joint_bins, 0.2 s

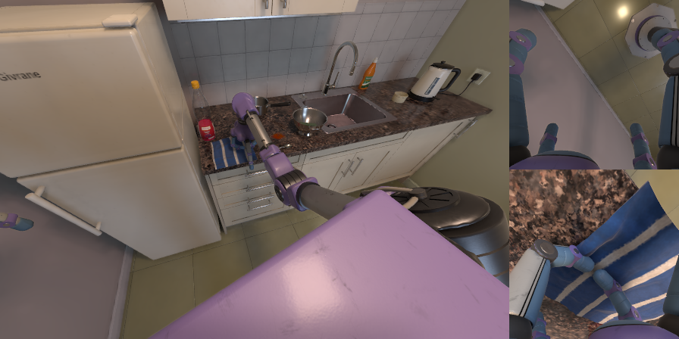R joints 42 8 70 56 -136 -27, 713 -341 0, 8 -2 -100, 27 96 0, 6, tips 0 -14 162, 146 0 157, 0 12 162, -146 0 157. L joints -1 137 118 -70 81 -93, 444 406 289, 0 0 -100, 0 -100 0, 195, tips 0 110 179, 110 0 179, 0 -110 179, -110 0 179. Camera 88 -39 617, 57 -33 -75, -50 -87 0

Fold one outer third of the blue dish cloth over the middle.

129 127 127 127 129 128 0 128 131 128 128 128 128 128 126 128 128 128 128 128 128 128 128 128 128 255 128 128 128 128 128 128 128 128 128 128 128 128
